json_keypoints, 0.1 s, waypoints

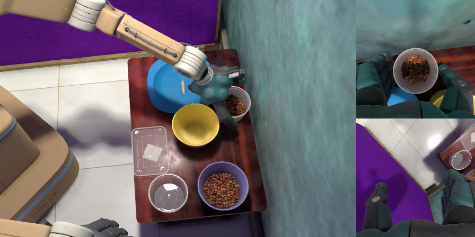R 676 15 589, 0 0 -100, 0 100 0, 156, tips 0 -96 181, 43 93 184, 14 93 184, -14 93 184, -43 93 184. L 590 662 335, 39 31 -87, 62 -78 0, 125, tips 0 77 181, 43 -74 184, 14 -74 184, -14 -74 184, -43 -74 184. Camera 911 43 1582, -30 33 -89, 77 63 -2
{"right": {"points": [676.1, 15.5, 708.8, 675.7, -73.1, 589.1, 675.9, 103.3, 588.5], "thumb": [0.0, -95.8, 180.6], "index": [42.7, 92.9, 183.7], "middle": [14.2, 92.9, 183.7], "ring": [-14.2, 92.9, 183.7], "little": [-42.7, 92.9, 183.7]}, "left": {"points": [542.9, 624.5, 439.2, 635.0, 605.0, 335.2, 544.7, 718.8, 335.4], "thumb": [0.0, 77.0, 180.6], "index": [42.7, -74.1, 183.8], "middle": [14.2, -74.1, 183.8], "ring": [-14.2, -74.1, 183.8], "little": [-42.7, -74.1, 183.8]}}

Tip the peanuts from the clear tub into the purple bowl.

{"right": {"points": [676.1, 15.6, 708.3, 675.9, -72.8, 588.4, 676.0, 103.6, 588.2]}, "left": {"points": [542.1, 624.7, 438.0, 634.4, 604.4, 334.1, 544.1, 719.0, 333.9], "thumb": [0.0, 76.9, 180.4], "index": [42.7, -74.0, 183.7], "middle": [14.2, -74.0, 183.7], "ring": [-14.2, -74.0, 183.7], "little": [-42.7, -74.0, 183.7]}}
